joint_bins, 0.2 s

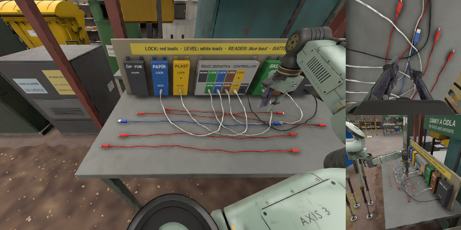R joints 81 111 -79 70 102 -105 66, 650 -419 97, 2 -8 -100, -96 -26 0, 24. Torso joints 522. Base. Head 0 42. Camera 239 0 408, 74 0 -67, 0 -100 0

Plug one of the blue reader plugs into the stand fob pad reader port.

125 125 125 99 120 125 125 51 128 128 128 128 128 128
